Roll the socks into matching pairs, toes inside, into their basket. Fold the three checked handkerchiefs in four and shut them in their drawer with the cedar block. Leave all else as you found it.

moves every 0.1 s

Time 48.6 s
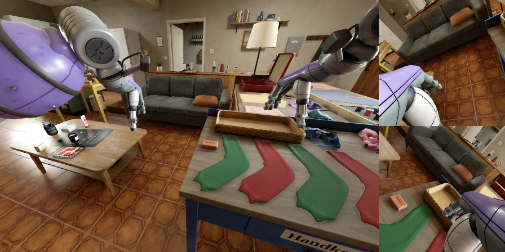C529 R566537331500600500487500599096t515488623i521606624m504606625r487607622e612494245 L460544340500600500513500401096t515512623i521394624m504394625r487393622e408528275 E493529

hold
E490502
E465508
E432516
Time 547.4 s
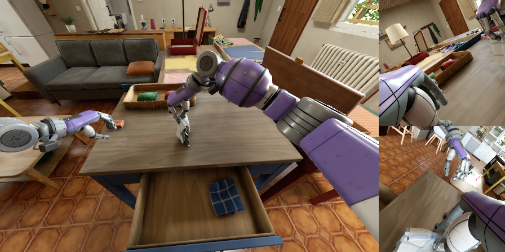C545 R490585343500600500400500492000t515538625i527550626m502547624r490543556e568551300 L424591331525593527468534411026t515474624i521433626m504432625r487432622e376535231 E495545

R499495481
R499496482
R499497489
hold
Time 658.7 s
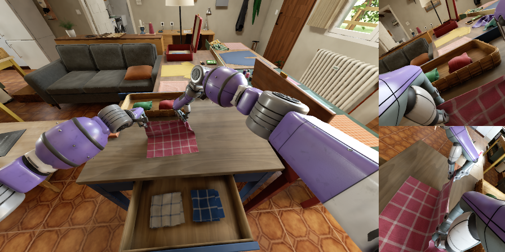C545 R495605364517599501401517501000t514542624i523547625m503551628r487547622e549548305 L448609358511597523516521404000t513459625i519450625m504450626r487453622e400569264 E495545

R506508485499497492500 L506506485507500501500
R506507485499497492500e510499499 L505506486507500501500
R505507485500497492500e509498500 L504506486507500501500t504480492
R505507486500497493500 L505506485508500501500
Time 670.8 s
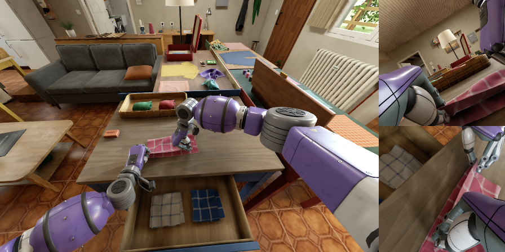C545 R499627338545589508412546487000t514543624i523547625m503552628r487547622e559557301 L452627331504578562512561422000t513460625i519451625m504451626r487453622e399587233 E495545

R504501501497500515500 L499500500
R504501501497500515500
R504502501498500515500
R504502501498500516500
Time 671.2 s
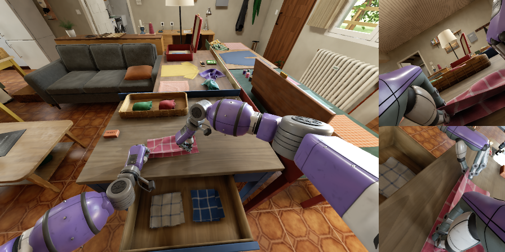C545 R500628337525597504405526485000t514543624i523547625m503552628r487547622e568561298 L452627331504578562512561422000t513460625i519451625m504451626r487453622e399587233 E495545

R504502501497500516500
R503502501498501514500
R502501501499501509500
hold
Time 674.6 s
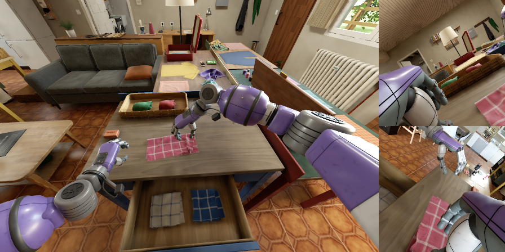C545 R495608340502600500401502487036t515522625i521572625m504572625r487573622e573557298 L434610322501582557510557418026t515474624i521432625m504432625r487432622e382565225 E495545

R489483505500501502500 L489475506493500505500
R489484504 L490477505494500504500
R493491503 L494485503496500502500
hold
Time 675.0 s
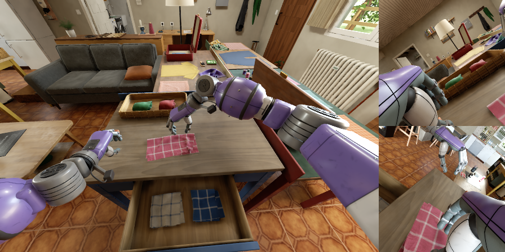C545 R491602342500600500401500488036t515522625i521572625m504572625r487573622e570555300 L430601324496587550508550414026t515474624i521432625m504432625r487432622e379557227 E495545

R500500500
hold
hold
Rt500496500i500505501m500502500r500499500
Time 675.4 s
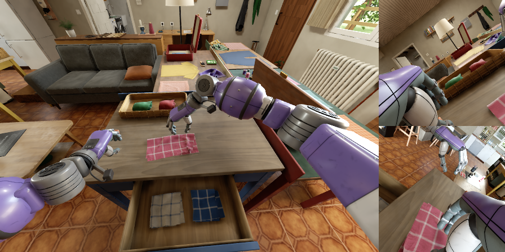C545 R491602342500600500401500488036t515521625i521572625m504572625r487573622e570555300 L430601324496587550508550414026t515474624i521432625m504432625r487432622e379557227 E495545

Rt500486502i501516503m501510502r501487493
Rt500475500i502523501m501522501r502471475
Rt500472498i503527498m502529500r502469455
Rt500479497i502519497m502524499r502482458
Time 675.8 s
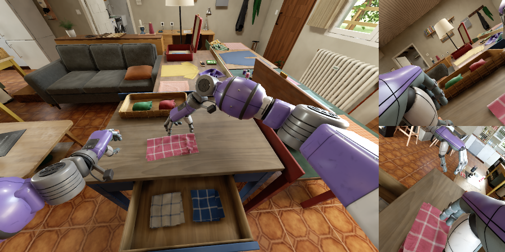C545 R491602342500600500401500488088t515495625i523600626m505597627r490541587e570555300 L430601324496587550508550414026t515474624i521432625m504432625r487432622e379557227 E495545

Rm501514498r501496471
hold
Rr500500494
R499501500t500502501i500497501m500498500
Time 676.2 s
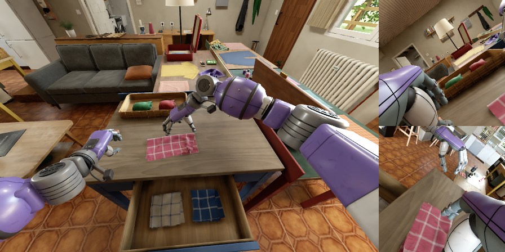C545 R491602342500600500401500488096t515488623i524604625m506606625r490540567e570555300 L430601324496587550508550414026t515474624i521432625m504432625r487432622e379557227 E495545

R495508502500499500500t500508501i500492500m500492500
R490515504500498500500t500511501i500489500m500487500
R488518505500498500500t500513501i500490499m500488500e484504503
R488519505500498500500t500504501i500502500m500499500r500500499
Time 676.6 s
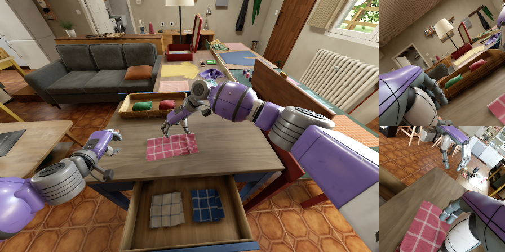C545 R487608344500600500401500486077t515501626i524592625m506593625r490540566e565556301 L430601324496587550508550414026t515474624i521432625m504432625r487432622e379557227 E495545

R489519505500498500500t500507501i500500501m500499501r500500498
R488518504500498500500t500495498i500498500m500497500r501500500
R488519504501498500500t500499499i500497500r500500501
R489518504501498500500t500498499i500498500r500500501
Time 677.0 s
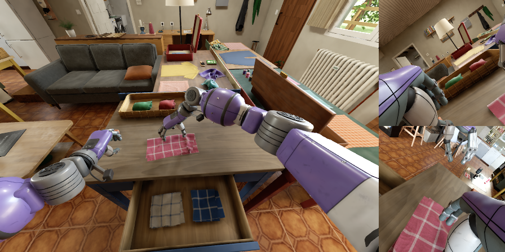C545 R482616346500600500402500482077t515499625i524592626m506591625r490540566e557559301 L430601324496587550508550414026t515474624i521432625m504432625r487432622e379557227 E495545

R492516503t500502500i500499500
R496514502t500501500i500501500
R499513501t500507501i500497500m500496500r500500498
R499513500t500500499i500500499m501500500r500501500
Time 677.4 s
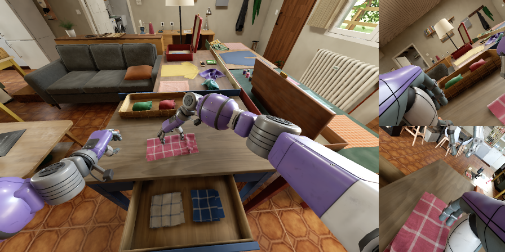C545 R480622346500600500402500482072t515503625i524590626m506589625r490540565e551562300 L430601324496587550508550414026t515474624i521432625m504432625r487432622e379557227 E495545

R498513500t500501500i500500499m500499500r500501500
R498512501t501507500i500497500m500497500r500500499
R499507501t500501500i500501500m500501500r500499500
Rm500502500
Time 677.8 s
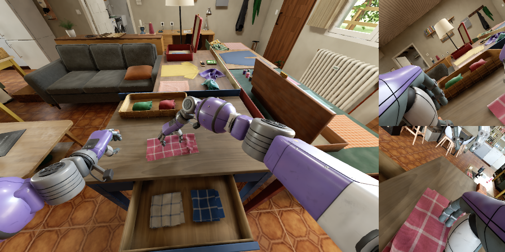C545 R479626347500600500402500482068t515506625i524589625m506588625r490540565e549564300 L430601324496587550508550414026t515474624i521432625m504432625r487432622e379557227 E495545

Rt500496499i500502500r500500501
hold
R500501500t500499500
R500504500
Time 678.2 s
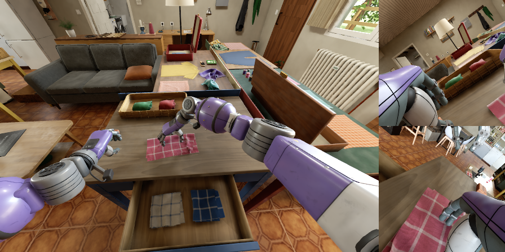C545 R480626347500600500402500482073t515503624i524591625m506590625r490540566e549564300 L430601324496587550508550414026t515474624i521432625m504432625r487432622e379557227 E495545

R500508500
R500509500
R500509500
hold
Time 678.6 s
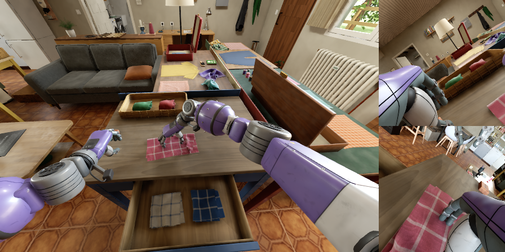C545 R479630347500600500402500482073t515503625i524591625m506590625r490540566e547565299 L430601324496587550508550414026t515474624i521432625m504432625r487432622e379557227 E495545

R500502500
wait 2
Rt500502500i500497500m500497501
Rt500504500i500495500m500495501
Ri500495500
Rt500504500i500495500m500495500
Rt500504500i500495500m500495500
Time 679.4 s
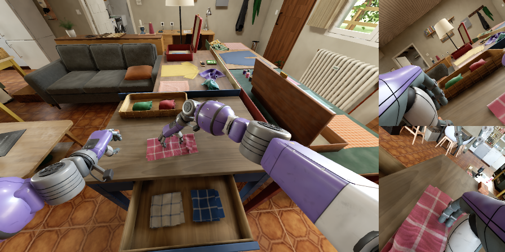C545 R479630347499600500402499482066t515506624i524586625m506587625r490540566e547566299 L430601324496587550508550414026t515474624i521432625m504432625r487432622e379557227 E495545

Rt500504500i500495500m500495500
Rt500505500i500495500m500495500
Ri500495500m500495500
Rt500505500i500495500m500495500
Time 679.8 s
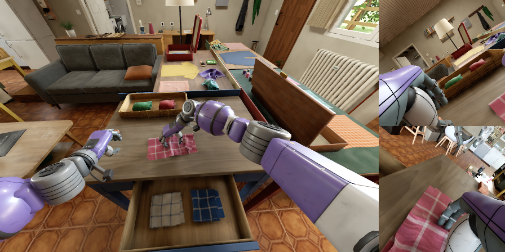C545 R479630347500600500402500482057t515509624i524579625m506581625r490540566e547565299 L430601324496587550508550414026t515474624i521432625m504432625r487432622e379557227 E495545

Rt500505500i500495500m500495500
Rt500505500i500495500m500495500
Rt500505500i500495500m500495500
Rt500505500i500495500m500495500
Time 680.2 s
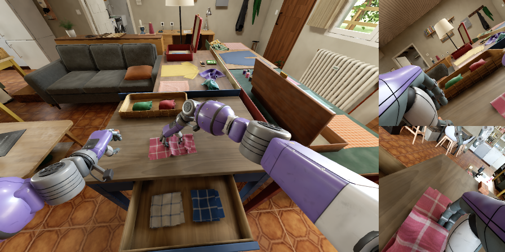C545 R479630347500600500402500482047t515513624i524574625m506576625r490540566e547565299 L430601324496587550508550414026t515474624i521432625m504432625r487432622e379557227 E495545

Rt500505500i500495500m500495500
Rt500505500i500495500m500495500
Rt500505500i500495500m500495500
Rt500505500i500495500m500495500
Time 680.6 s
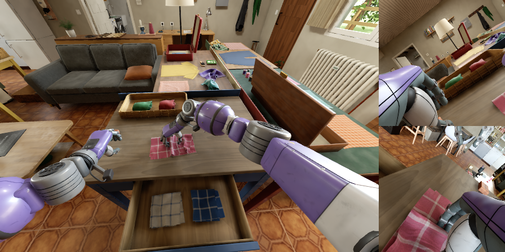C545 R479630347500600500402500482039t515516624i524569625m506571625r490540566e547565299 L430601324496587550508550414026t515474624i521432625m504432625r487432622e379557227 E495545

Rt500506500i500495500m500495500
Rt500506500i500495500m500495500
Rt500506500i500495500m500495500
Rt500506500i500495500m500495500
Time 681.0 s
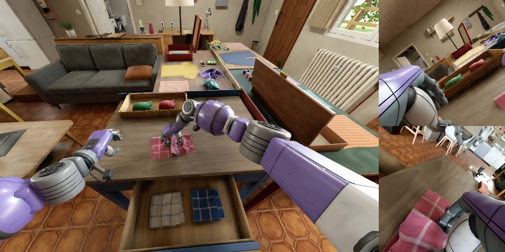C545 R479630347500600500402500482028t515521625i524564625m506565625r490540566e547565299 L430601324496587550508550414026t515474624i521432625m504432625r487432622e379557227 E495545

Rt500506500i500495500m500495500
Rt501507500i500495500m500495500
Rt501507500i500495500m500495500
Rt501507500i500494500m500495500
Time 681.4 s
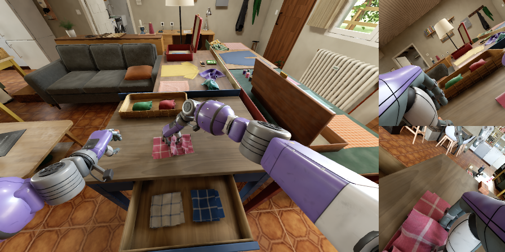C545 R479630347500600500402500482016t515527625i524557626m506558625r490540566e547565299 L430601324496587550508550414026t515474624i521432625m504432625r487432622e379557227 E495545

Rt500507500i500494500m500495500
Rt500508500i500494500m500495500
Rt500508499i500494499m500495500
Rt500509499i500494499m500494500
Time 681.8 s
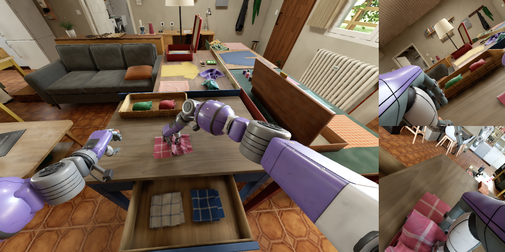C545 R479630347500600500402500482005t515532625i524551626m506553626r490540566e547565299 L430601324496587550508550414026t515474624i521432625m504432625r487432622e379557228 E495545

Rt500509499m500494500
Rt501509498i499497499m500497499
Rt502519494i497493497m499492496r500500498
Rt503528490i496489495m498488493r500500497
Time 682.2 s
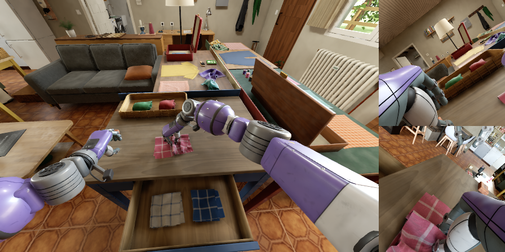C545 R479630347500600500402500482000t515534626i524549625m507550626r490540565e547565299 L430601324496587550508550414026t515474624i521432625m504432625r487432622e379557227 E495545

Rt503529489i496488495
Rt503528489r500500497
Rr500500497
hold
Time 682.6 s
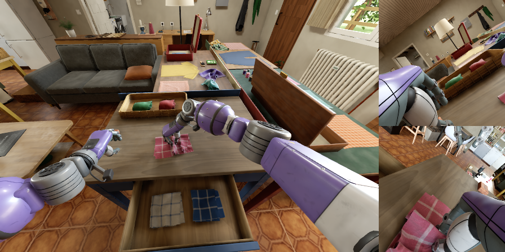C545 R479630347500600501402500482000t515534626i525548625m508550626r490540561e547565299 L430601324496587550508550414026t515474624i521432625m504432625r487432622e379557227 E495545

Rr500500497
hold
Rr500501497
hold
Rr500501498
Rr500501498
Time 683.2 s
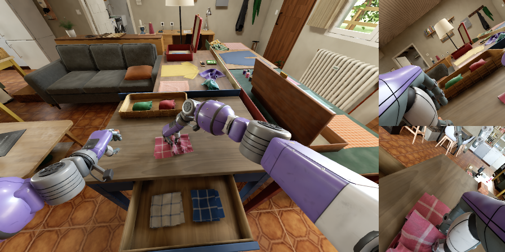C545 R479630347500600501402500482000t515534626i525548625m508550626r490542557e547565299 L430601324496587550508550414026t515474624i521432625m504432625r487432622e379557227 E495545

Rr500501499
Rr500501499
hold
Rr500501500
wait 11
R501500499
R501497499
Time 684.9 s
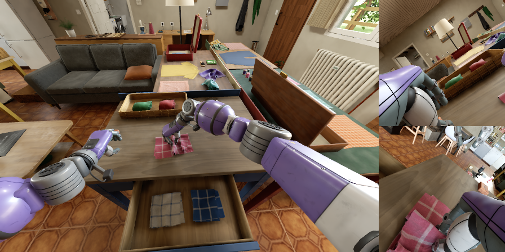C545 R479629347500600500402500482000t515534626i525548625m509550626r490543556e547565299 L430601324496587550508550414026t515474624i521432625m504432625r487432622e379557227 E495545

R501494500
R501492500
R500492500
R500491500
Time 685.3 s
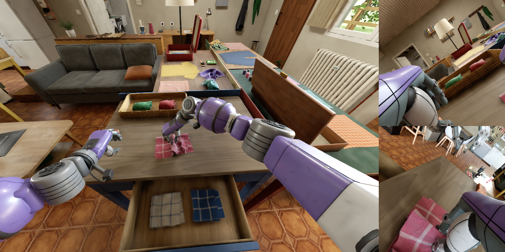C545 R480626347500600500402500482000t515535626i525548625m509550626r490543556e549564299 L430601324496587550508550414026t515474624i521432625m504432625r487432622e379557227 E495545

R500486499e506491503
R500481499e509489504
R501478499
R501479498
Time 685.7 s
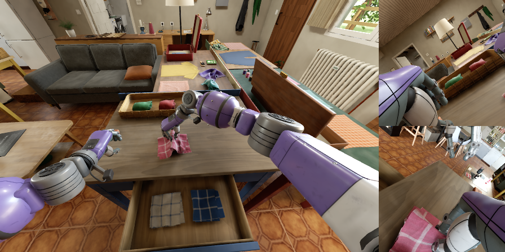C545 R480618346500600501402500482000t515535626i525548625m509550626r490543556e552561301 L430601324496587550508550414026t515474624i521432625m504432625r487432622e379557227 E495545

R501477499
R500479498
R500478499
R500478499499501500500
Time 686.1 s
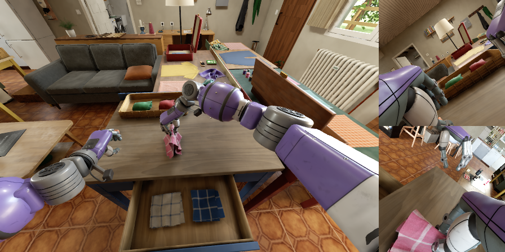C545 R480608346500600500402500482000t515535626i525548625m509550626r490543556e555557302 L430601324496587550508550414026t515474624i521432625m504432625r487432622e379557227 E495545

R501478499
R501478499
R501479498e506488502
R500479499
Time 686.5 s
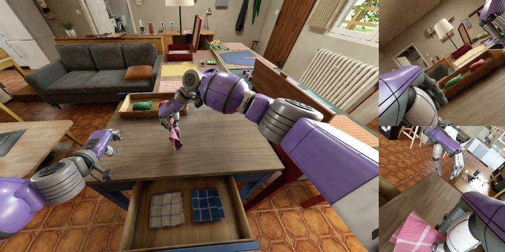C545 R480598345500600500401500483000t515535626i525548625m509550626r490543556e558552303 L430601324496587550508550414026t515474624i521432625m504432625r487432622e379557227 E495545

R500488499
R500496500
hold
hold
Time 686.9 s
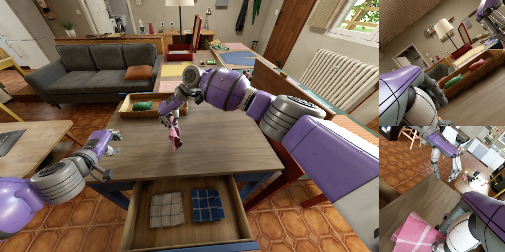C545 R480596345500600500401500483000t515535626i525548625m509550626r490543556e558550304 L430601324496587550508550414026t515474624i521432625m504432625r487432622e379557227 E495545

hold
hold
hold
hold
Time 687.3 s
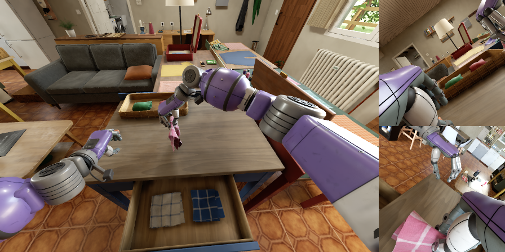C545 R480596345500600500401500483000t515535626i525548625m509550626r490543556e558551304 L430601324496587550508550414026t515474624i521432625m504432625r487432622e379557227 E495545

R503500486500501500500
R507500472
R509500467501501500500 L500500500
R508499467500502500500
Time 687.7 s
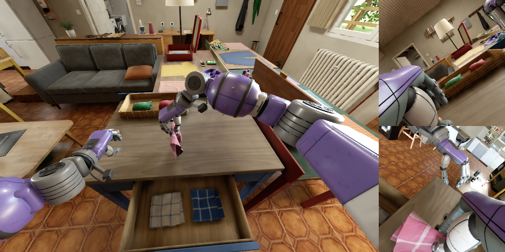C545 R483596334500600501401500485000t515535626i525548625m509550626r490543556e567552302 L430601324496587550508550414026t515474624i521432625m504432625r487432622e379557227 E495545

R508500467e526501492
R508499467499501500500e524499492
R508499467e522499492
R508500466499501500500
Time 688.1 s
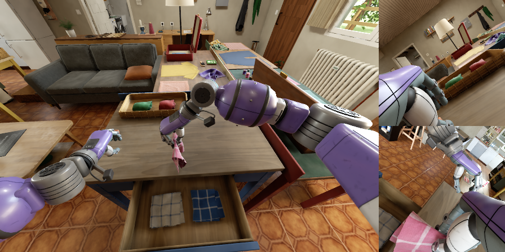C545 R486596319500600500401500487000t515535626i525548625m509550626r490543556e577552298 L430601324496587550508550414026t515474624i521432625m504432625r487432622e379557227 E495545

R508500467500502500500
R508500468
R508500468499501500500
R508500467499501500500
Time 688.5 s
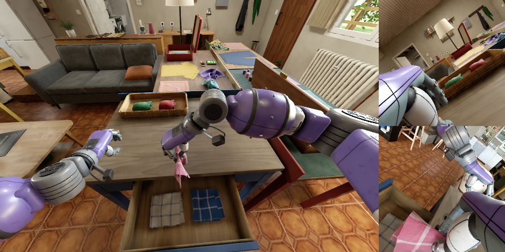C545 R490596305500600500401500489000t515535626i525548625m509550626r490543556e585553294 L430601324496587550508550414026t515474624i521432625m504432625r487432622e379557227 E495545

R508499468
R508501469499501500500
R507509475e511503492
R506518482500501500500e509506492
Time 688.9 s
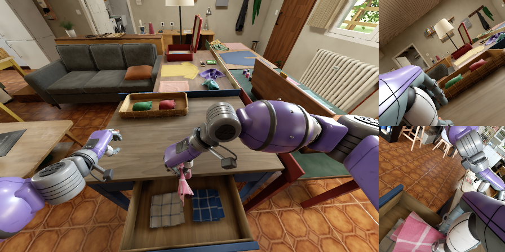C545 R493598294500600500400500490000t515535626i525548625m509550626r490543556e590554291 L430601324496587550508550414026t515474624i521432625m504432625r487432622e379557227 E495545

R506522486
R506522487
R506522487500501500500
R505521488
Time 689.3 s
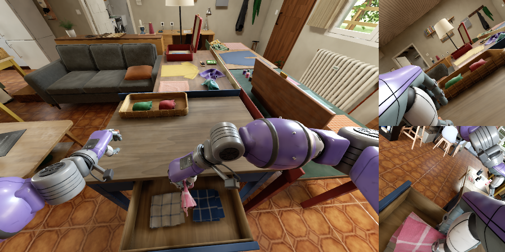C545 R496608287500600500400500492000t515535626i525548625m509550626r490543556e593559287 L430601324496587550508550414026t515474624i521432625m504432625r487432622e379557227 E495545

R503522492
R501521496
R500520498
R500520499
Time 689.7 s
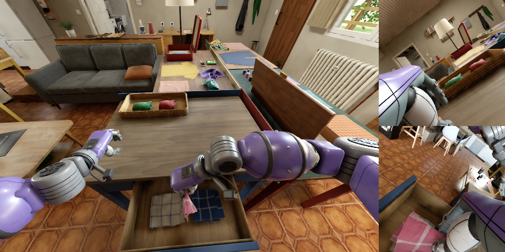C545 R496617285500600500400500492000t515535626i525548625m509550626r490543556e594564284 L430601324496587550508550414026t515474624i521432625m504432625r487432622e379557227 E495545

R500521499
R500520499
R498517499500500499500
R496515499500500498500
